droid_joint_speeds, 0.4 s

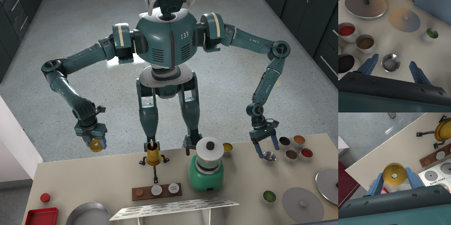R joints 79 70 -77 100 -93 93 -127, 442 -383 222, 0 0 -100, 39 92 0, 59. L joints 72 63 -109 102 16 -49 -82, 525 379 63, 67 21 -71, 30 -95 0, 86. Torso joints 419. Base. Camera 1149 -191 1107, -68 11 -73, 19 98 -2

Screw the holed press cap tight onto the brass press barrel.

[0.14, -0.03, -0.01, 0.10, 0.07, 0.11, -0.02, 0.55, 0.00, 0.00, 0.00, 0.00, 0.01, 0.00, 0.00, 0.22, -0.002, 0.000, 0.000, 0.000]
